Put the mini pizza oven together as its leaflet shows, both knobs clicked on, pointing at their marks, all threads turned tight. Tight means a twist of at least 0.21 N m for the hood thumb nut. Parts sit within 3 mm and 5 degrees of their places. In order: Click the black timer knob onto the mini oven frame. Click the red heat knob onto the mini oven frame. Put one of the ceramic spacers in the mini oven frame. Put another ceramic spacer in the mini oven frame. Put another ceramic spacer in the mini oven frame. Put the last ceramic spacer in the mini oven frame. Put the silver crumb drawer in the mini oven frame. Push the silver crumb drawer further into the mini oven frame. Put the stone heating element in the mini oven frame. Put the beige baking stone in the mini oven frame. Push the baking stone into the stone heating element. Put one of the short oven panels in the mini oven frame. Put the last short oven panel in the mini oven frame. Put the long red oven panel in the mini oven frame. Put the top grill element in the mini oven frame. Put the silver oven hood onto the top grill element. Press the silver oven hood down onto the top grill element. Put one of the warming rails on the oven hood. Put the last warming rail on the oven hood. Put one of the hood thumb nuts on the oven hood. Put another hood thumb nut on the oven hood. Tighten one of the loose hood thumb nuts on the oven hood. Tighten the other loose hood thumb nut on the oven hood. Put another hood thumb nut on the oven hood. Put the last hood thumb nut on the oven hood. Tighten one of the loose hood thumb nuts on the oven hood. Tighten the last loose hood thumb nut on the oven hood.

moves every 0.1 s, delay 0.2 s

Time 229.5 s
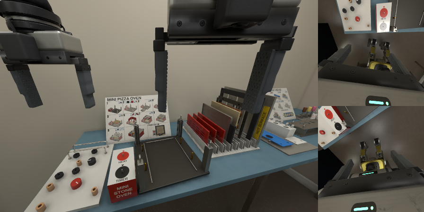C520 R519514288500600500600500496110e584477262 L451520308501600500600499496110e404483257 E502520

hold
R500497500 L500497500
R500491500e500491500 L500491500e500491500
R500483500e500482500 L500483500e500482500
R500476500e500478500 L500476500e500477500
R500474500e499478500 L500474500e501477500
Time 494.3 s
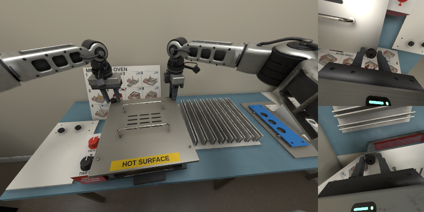C542 R520581359500600500536500407037e576525314 L451581350501600500404501473037e408526291 E492542

R500500500500443500500 L500500500500443500500
R500500500500443500500 L500500500500443500500
R500501500500443500500 L500500500500444500500
R500500500500444500500 L500500500500444500500e501495500
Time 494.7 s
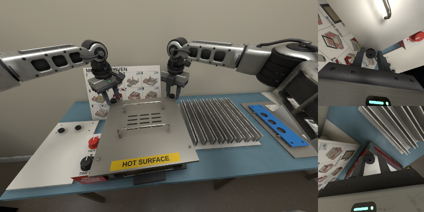C542 R520581359500600500594500465037e577526314 L451581350500600500456500410037e408525292 E492542

R500500500500444500500 L500500500500443500500
R500500500500447500500 L500500500500447500500
R500500500500466500500 L500500501500467500500
R500500500500488500463 L500500500500488500463
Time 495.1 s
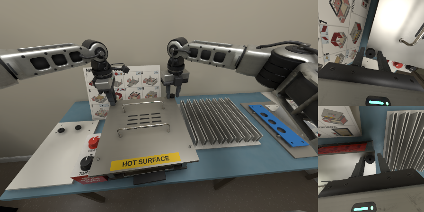C542 R520581359500600500589500545037e577527314 L451581350500600500536500407037e408524291 E492542

hold
hold
hold
R501500501500504499500 L501500499500504500500
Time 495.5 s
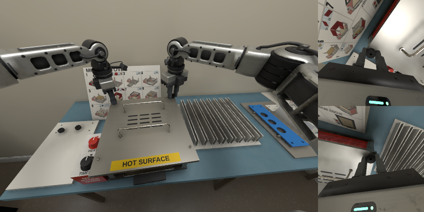C542 R520581359499600500584500555025e577527314 L451581351500600500546501411027e408523291 E492542

R501500501500524499500 L501500499499524500500
R501500501500545500500e499494500 L501500499499545500500
R501500501500556500500 L500500499500556500500
R502500501500558499500 L500500499500557500500
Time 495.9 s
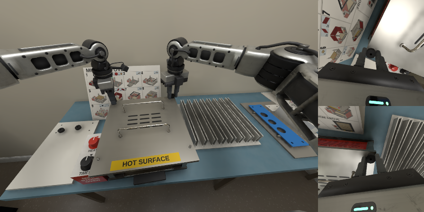C542 R519581359500600500597500525025e577526314 L451581351500600500514500401027e409524292 E492542

R502500501500558499500 L500500499499557500500
R503500501500558500500 L500500499500557500500
R503500501500559499500 L500500499500557501500
R504500501500559499500 L500500499500557501500
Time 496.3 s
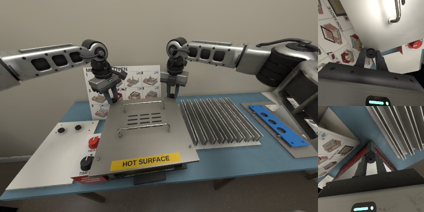C542 R519581359500600500583500444025e576525314 L451581350501600500435501424027e408525291 E492542

R504500501500558499500 L500500500500557501500
R504500500500558499500 L501500500500557501500
R505500500500559499500 L501500500500557501500e501500501
R505500499500559500500 L501500500500557501500
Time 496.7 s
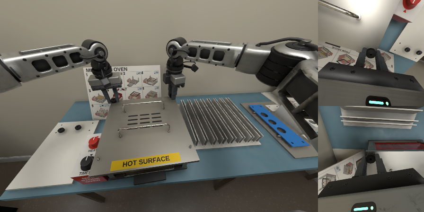C542 R519581359500600500513500401025e576525314 L451581350500600500400500498027e408527291 E492542

R505500499499559500500 L501500500500557501500
R505500498499558499500e500495499 L501500500500557501500
R504500498499558499500e500495499 L501500500500557501500
R504500497499558499500e500495499 L501500500500557500500
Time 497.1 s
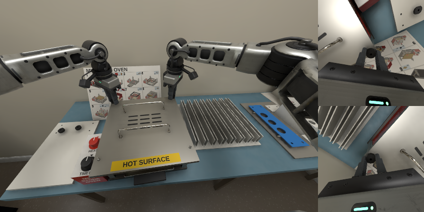C542 R519581360499600501434500425025e576524314 L451582350500600500432500574027e408527292 E492542

R504500497499558499500e500494499 L501500500500557500500
R503500496498558500500 L501500499500556500500
R503500496498558500500 L501500499500556500500
R502500496499558500500 L502500499500557500500
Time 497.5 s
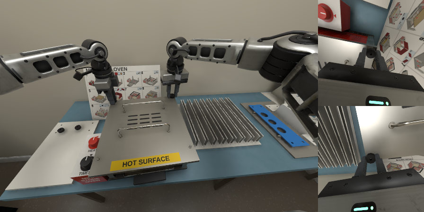C542 R519581360500600501400500499025e576521314 L451581350500600500510500600027e408528291 E492542

R502500496499558500500 L502500499500557500500
R501501496499558500500 L501500499500557500500
R501501497499558501500 L501500499500557500500e501498501
R501501497499558501500 L501500499500557500500
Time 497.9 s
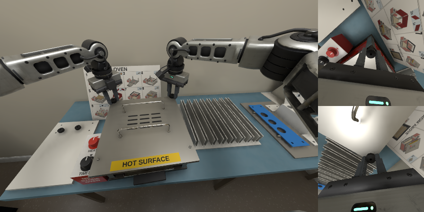C542 R520581360501600501433500574025e576520314 L450581350500600500581500559027e408529292 E492542

R500501497499558501500 L501500499500557500500
R500501498499554500500 L501500499500553500500
R500501498499534500500 L501500499500534500500
R500500499500513500500
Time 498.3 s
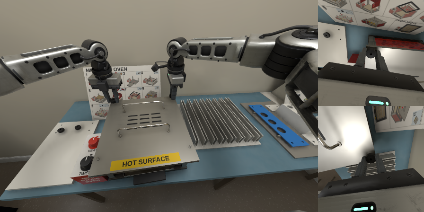C542 R520581359500600500509500600025e575519314 L450581351500600500598500480027e408528292 E492542

L501500499500502500500
hold
R500500499500500500512 L501500499500500500510
hold
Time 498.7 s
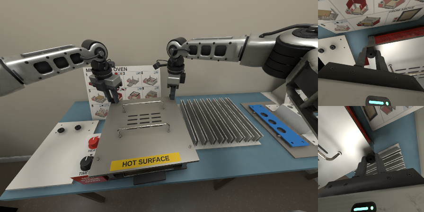C542 R520581359500600500521500598025e575519314 L451581351500600500595500469027e408529292 E492542

hold
L500499500
R500500501500497500500 L499499500500496500500
R500500500500477500500e500499500 L500499500500476500500
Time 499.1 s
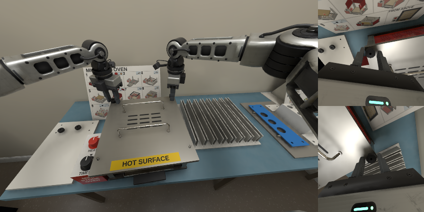C542 R520581359500600500521500598037e575519314 L451581350500600500595500469037e408529292 E492542

R500500500499455500500 L500500500500455500500
R500500500499445500500 L500500500500445500500
R500500500500444500500 L500501500500444500500
R500500500500443501500 L500500500500443500500
